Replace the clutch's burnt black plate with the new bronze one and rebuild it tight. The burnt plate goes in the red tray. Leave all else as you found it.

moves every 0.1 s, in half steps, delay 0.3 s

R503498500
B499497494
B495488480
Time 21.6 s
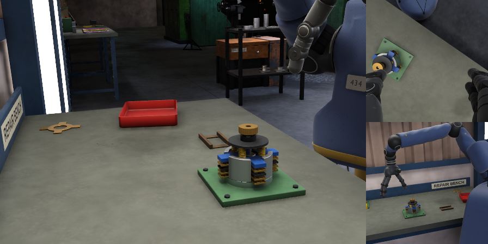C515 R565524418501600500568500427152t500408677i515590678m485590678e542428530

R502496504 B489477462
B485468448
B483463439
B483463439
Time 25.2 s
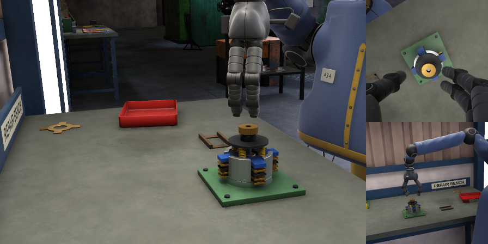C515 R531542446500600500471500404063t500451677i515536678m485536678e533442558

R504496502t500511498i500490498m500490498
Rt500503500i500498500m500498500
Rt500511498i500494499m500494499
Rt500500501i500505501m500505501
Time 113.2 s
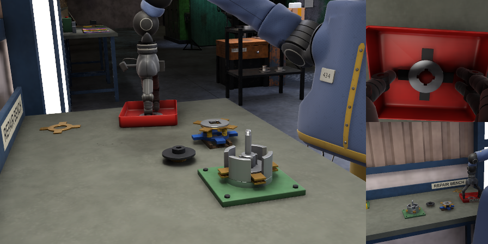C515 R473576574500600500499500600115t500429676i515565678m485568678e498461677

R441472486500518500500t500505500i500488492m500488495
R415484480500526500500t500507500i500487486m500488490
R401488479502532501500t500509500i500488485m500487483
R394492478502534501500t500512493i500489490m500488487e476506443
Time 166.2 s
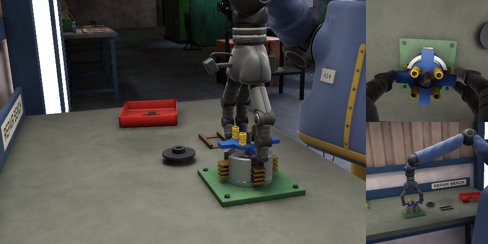C515 R530561445500600500478500597110t500431677i515563678m485564678e533444556

hold
hold
hold
R501496503
hold
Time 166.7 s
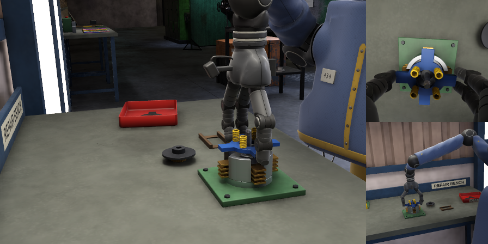C515 R531562445500600500477500597110t500431677i515563678m485564678e533445556

hold
hold
R502498501500498500500
R502500501500496500500
R502504501500496500500
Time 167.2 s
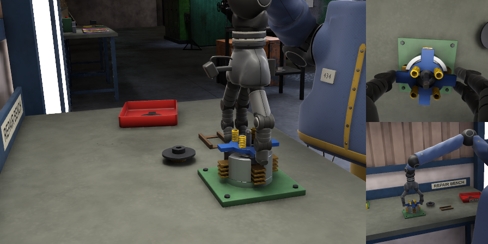C515 R530562445500600500477500597110t500431677i515563678m485564678e533445556

R504504502
R504506502
R502508501
R502512501
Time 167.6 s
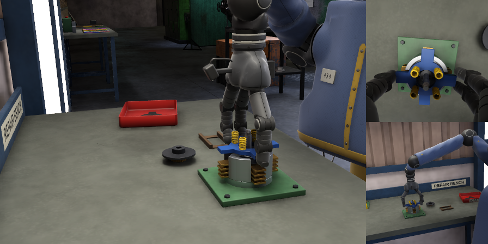C515 R530563445500600500475500597110t500431677i515563678m485564678e532445556

R502514501
R502508501
hold
hold
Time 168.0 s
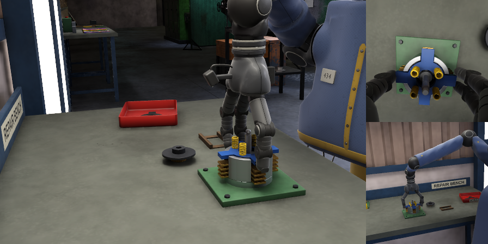C515 R530566445500600500475500597110t500431677i515563678m485564678e531446555

hold
R502498501t500505500i500496500m500496500
Rt500499500i500499500m500500501
R502496501t500499500i500502500m500502500
R503492499t500498500i500503500m500503500
R503484499t500497500i500504500m500504500
R502474501t500495500i500508500m500506500
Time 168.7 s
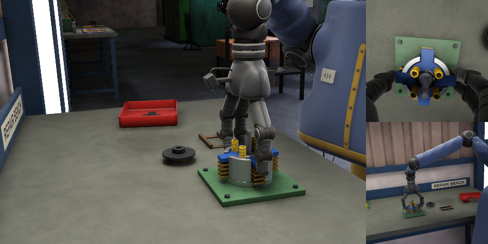C515 R530567445500600500475500597113t500429677i515563678m485565679e531447555

R502454501t500497500
R502436501t500499500
R504430502t500501500
R500438504m500501499
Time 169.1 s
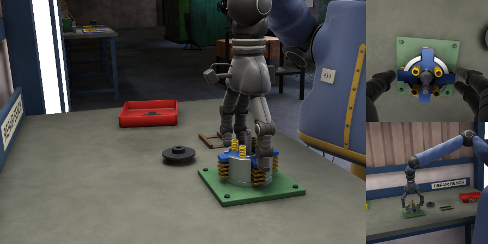C515 R530563445500600500475500597122t500425677i515570678m485570679e533444556

R483454519
R462468539
R443480559500502500500
R434488572e466484562
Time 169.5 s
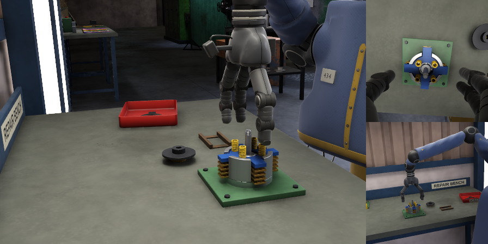C515 R530551446500600500475500597124t500426677i515572678m485572679e536440558

R429494577e465486564
R429498577e464492561
R431512573e461500558
R434526570502502501500
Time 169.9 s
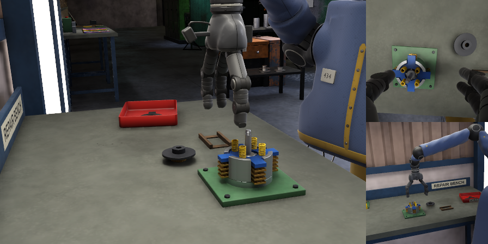C515 R519547456500600500476500597124t500426677i515572678m485572678e532436569

R442548563
R453564550
R472574532
R488572514
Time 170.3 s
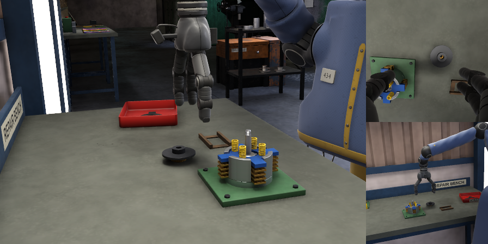C515 R503550474500600500477500597124t500426677i515572678m485572678e521436585

R498554506
R502534501
R504514500
hold
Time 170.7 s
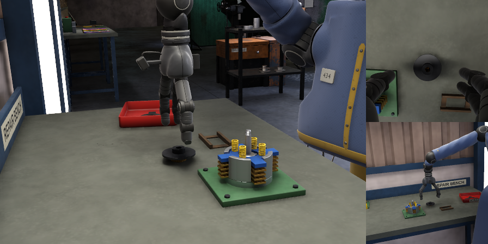C515 R497564479500600500477500597124t500426677i515572678m485572678e515441586

hold
hold
hold
hold
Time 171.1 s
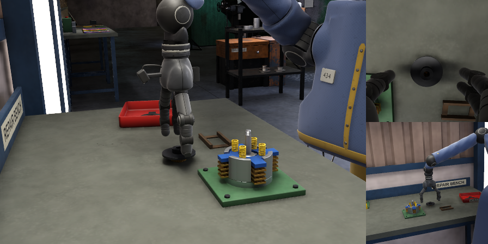C515 R497569480500600500477500597124t500426677i515572678m485572678e513443586

hold
R503498497
hold
R503498499
hold
Rt500505500i500496500m500495500
R502504501t500512500i500488500m500487500
R504514502m500487500
R504526502t500508500i500488500m500487500
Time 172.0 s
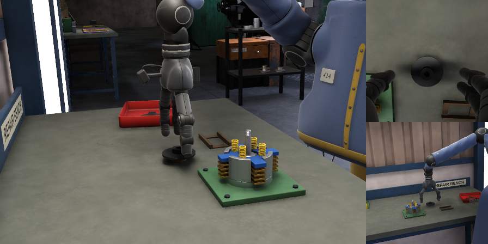C515 R497569480500600500477500597124t500426677i515572678m485572678e513443585

R503534499t500505500i500488500m500487500
R503530499t500504500i500488500m500487500
R503520499t500506500i500488500m500488500
R503508499t500508500i500488500m500488500
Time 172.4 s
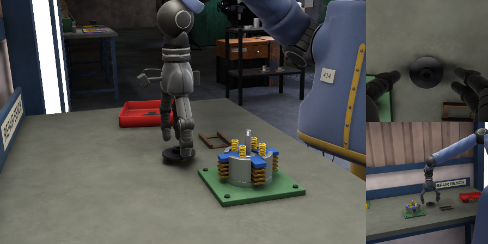C515 R497572480500600500477500597100t500437677i515560678m485559678e511445585

Rt500509500i500488500m500488500
Rt500509500i500489500m500495500
Rt500512500i500495500m500502500
Rt500502500i500499500m500498500
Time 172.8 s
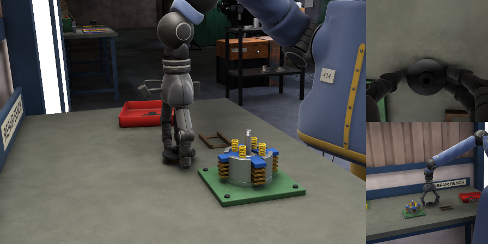C515 R497577480500600500477500597076t500445677i515544678m485543678e510448584

Rt500506499i500495499m500493499
Rt500509498i500489497m500487498
R503496499t500511499i500489498m500489498
R503484499t500513498m500489498e504494500
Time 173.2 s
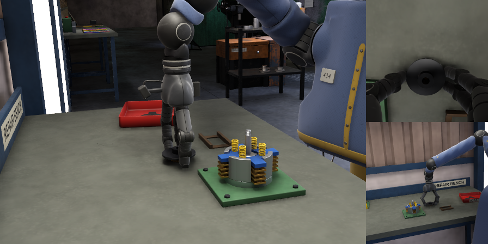C515 R497577480500600500477500597069t500450677i515541679m485541678e510447584

R503468499t500513499e511486505
R505440498e520474508
R509418495e529468510
R518400483e539460501
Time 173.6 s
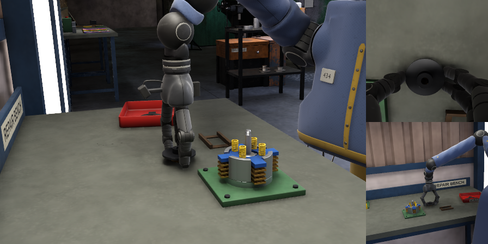C515 R497576480500600500477500597067t500449676i515539678m485539678e511446585

R528400473e546462489
R545408454e551468471
R559426440e551478454
R571452428e549492440
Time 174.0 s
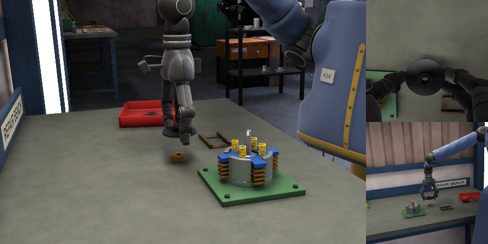C515 R499559478500600500477500597067t500449677i515539678m485539678e519437586

R578474420e543504431
R579492418e539512427
R578500420e537516426
R573506426e532520433
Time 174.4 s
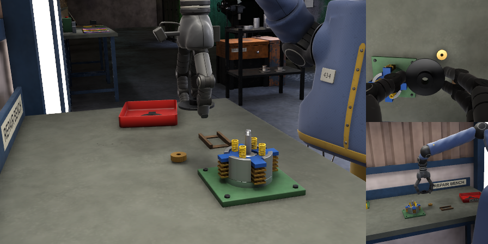C515 R509546467500600500477500597067t500449677i515539678m485539678e527434578

R563512437e526524442
R541516458e511522461
R521520481e498518480
R509512495e490512494
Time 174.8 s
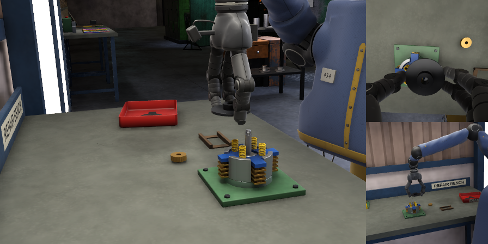C515 R527547449500600501477499597067t500449677i515539678m485539678e538437560

Re492508499
R501496503498500499500
hold
R502498501
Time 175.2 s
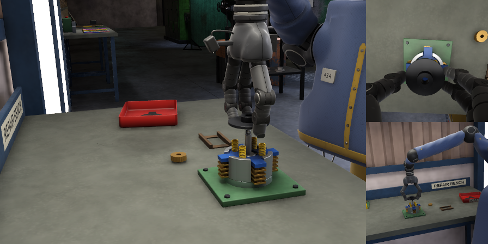C515 R531551445500600501477499597067t500449677i515539678m485539678e538439557

R503506503
R503514508
R503520508
R503520503
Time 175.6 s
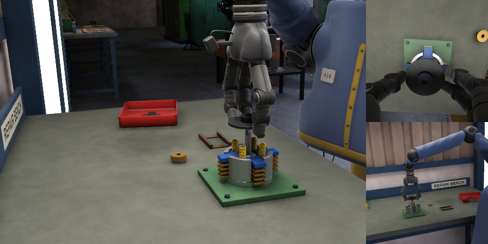C515 R531551445500600500477500597067t500449677i515539678m485539678e536440558

R502522501
R502522501
R504520502
R504516502
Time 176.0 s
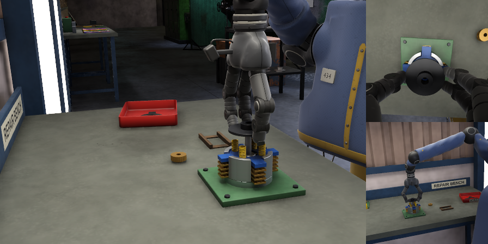C515 R531555446500600500477500597067t500449677i515539678m485539678e534441558

R502508501
hold
hold
hold
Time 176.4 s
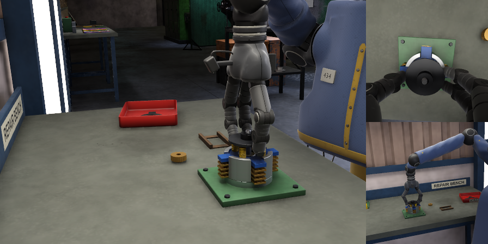C515 R531560446500600500477500597067t500449677i515539678m485539678e532444557

Rt500507499i500495499m500495499
Rt500499500i500499500m500499500
Rt500498500i500502500m500501500
R503494499t500498500i500503500m500503500
R503484499t500497500i500504500m500504500
R502470501t500493500i500512500m500513500
R504454502t500491500i500515500m500515500
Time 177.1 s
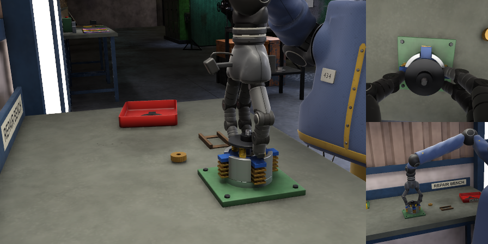C515 R531560446500600500477500597071t500447677i515541678m485540678e532444557

R501444503t500496500
R487452516500492500500t500501500
R469466533500480500500e508474529
R448480552502468501500
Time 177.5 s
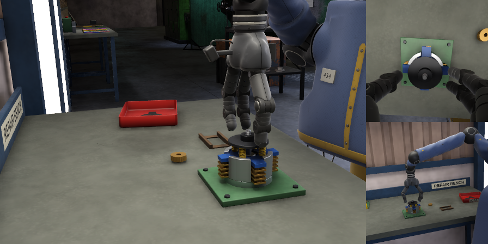C515 R531552446500600500477500597093t500439677i515554678m485554678e535440559

R437486565502460501500
R429492573500454500500
R425498577500452500500
R428508576500454500500
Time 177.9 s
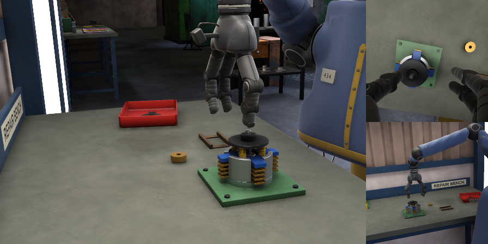C515 R521547455500600500457500590092t500441677i515556678m485556678e536434568

R432524571502456501500
R440548562502460501500
R449568550502466501500e444530525
R467578532500478500500e437544511
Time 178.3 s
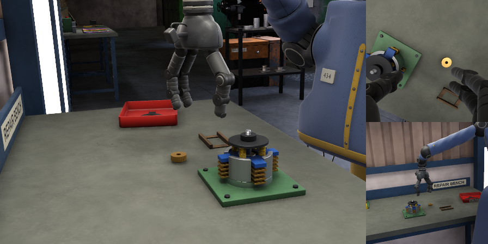C515 R505549471500600500429500571092t500441677i515556678m485556678e531430581

R484576517499490502500e451540497
R498556506
R504534500
R504514500
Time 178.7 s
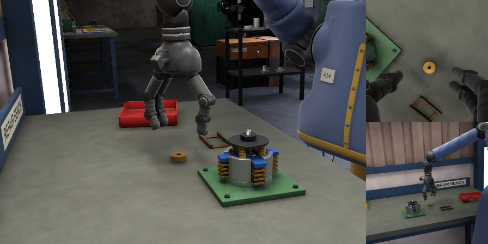C515 R497565479500600500418501557092t500441677i515556678m485556678e521436584

R503504499500500500500
hold
hold
R503504499t500505500i500496500m500495500e489514495
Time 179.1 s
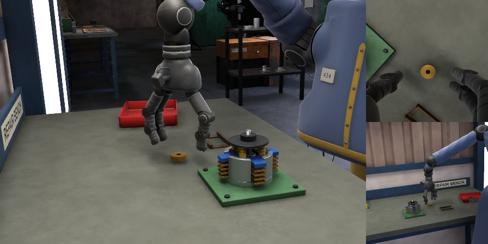C515 R497570479500600499418500557092t500441677i515556678m485556678e519438584

R503514499t500512500i500488500m500488500e478524495
R500528500t500512500i500488500m500488500e466536494
R501534498t500512500i500488500m500488500e467536491
R503532499t500512500i500488500m500488500e479528489
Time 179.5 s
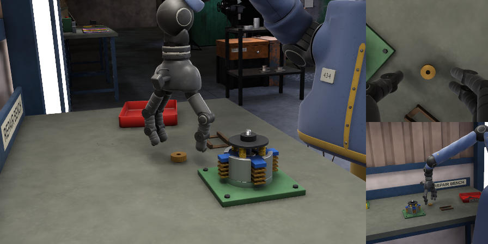C515 R497571479500600499418500557088t500444677i515554678m485554678e518439584

R504520500t500512500i500488500m500488500e489518491
R504508500t500512500i500488500m500488500e492512492
Rt500512500i500488500m500488500
Rt500512500i500488500m500488500
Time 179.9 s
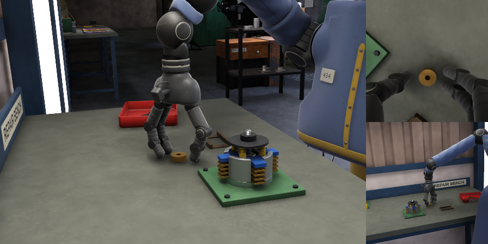C515 R497578479500600500418500557053t500462677i515537678m485537678e512445583

Rt500512500i500488500m500488500
Rt500503499i500498499m500498499
Rt500507497i500496498m500496498
Rt500512495i500493497m500493497
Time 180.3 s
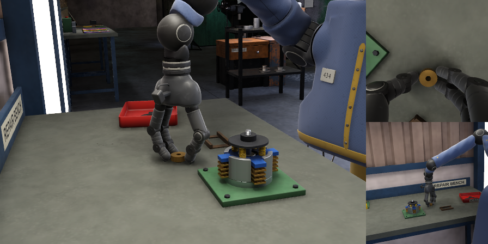C515 R497578479500600499418500557029t500474677i515525678m485525678e512445583

R502498501t500513495i500491497m500491497
R502488501t500513496i500490497m500490497
R503472499
R505450498
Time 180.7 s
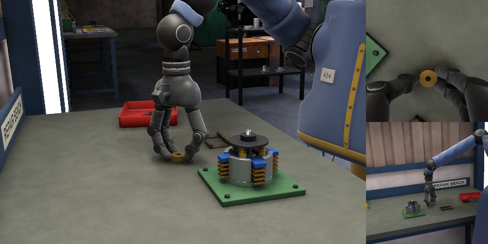C515 R497578479500600499418500557026t500476676i515524678m485524678e512446583

R506430496502498501500
R510412491502494501500
R518402482500490500500
R531406472500482500500
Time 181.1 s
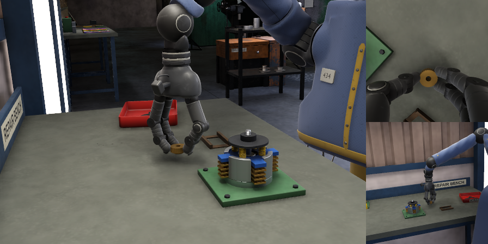C515 R497571479500600499418500557025t500476676i515524678m485524678e514443584

R540414460502474501500
R554432447502466501500
R565450436500462500500
R570472429500458500500
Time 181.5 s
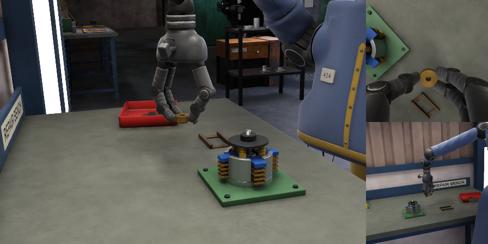C515 R502550474500600500411500546025t500476676i515524678m485524678e526432583

R573488428500454500500
R574498426500454500500
R572504430500456500500
R563508437500460500500
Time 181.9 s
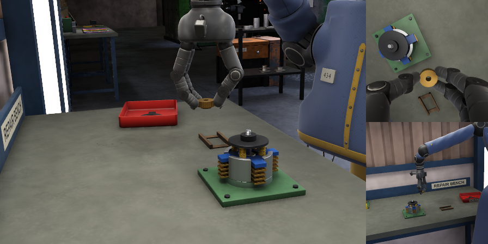C515 R516544460500600500402500517025t500476676i515524678m485524678e539429572

R550514451500468500500
R532516470498480499500
R516518487
R505510498498498499500
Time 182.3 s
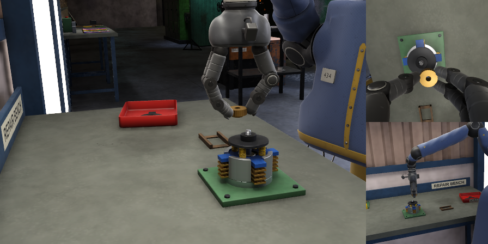C515 R529546447499600501401500489025t500476676i515524678m485524678e549431560

hold
hold
hold
R502498501
